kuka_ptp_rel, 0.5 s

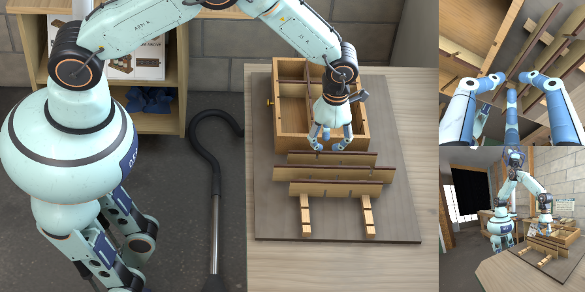R joints -6 43 85 -1 46 88, 562 64 908, 0 0 -100, 16 -99 0, 27, tips 0 -21 147, 19 11 147, -19 11 146. Torso joints 303. Base. Camera 463 -1211 2189, -9 69 -72, 99 15 2

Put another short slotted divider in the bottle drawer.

PTP_REL {A1 0.13, A2 1.63, A3 -0.13, A4 -0.26, A5 -1.64, A6 0.85}
GRIP(25.9)
